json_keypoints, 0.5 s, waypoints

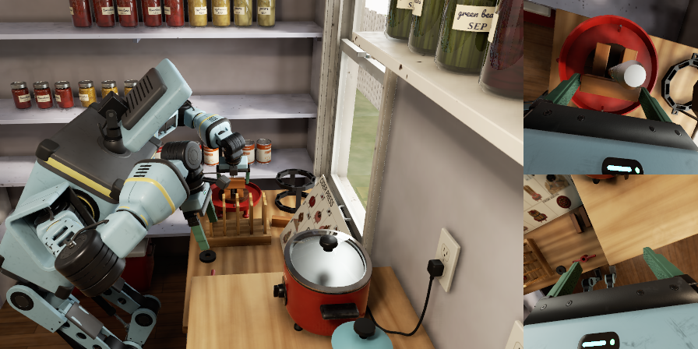R 442 -234 370, 26 0 -97, 0 -100 0, 110. L 407 460 139, -6 34 -94, 99 17 0, 102. Base. Camera 638 -1146 1004, -6 89 -46, 100 8 1
{"right": {"points": [411.4, -233.6, 485.7, 442.2, -168.9, 369.6, 442.4, -298.9, 369.9]}, "left": {"points": [414.2, 419.7, 252.1, 467.5, 470.5, 139.4, 347.0, 450.1, 139.4]}, "base": [0.0, 0.0, 0.000]}

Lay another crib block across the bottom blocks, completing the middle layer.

{"left": {"points": [429.4, 381.5, 304.1, 484.3, 422.0, 188.0, 363.7, 401.6, 188.3]}, "base": [0.0, 0.1, 0.000]}
